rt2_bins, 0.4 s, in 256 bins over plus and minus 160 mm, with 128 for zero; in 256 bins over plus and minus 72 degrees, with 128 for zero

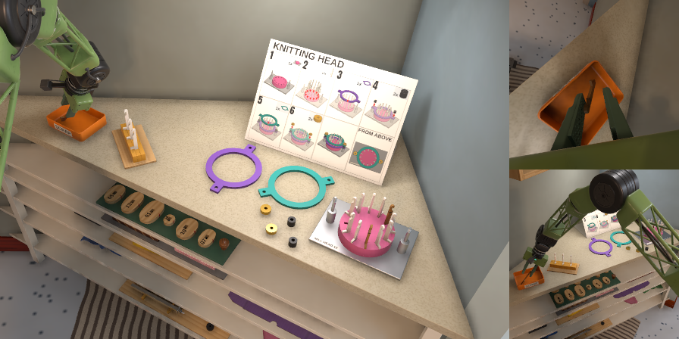R 1016 15 62, 29 44 -85, 77 42 48, 30. Camera -189 -435 1004, 71 -6 -70, -4 -100 5

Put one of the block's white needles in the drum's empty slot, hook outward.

0 128 126 148 127 128 128 181
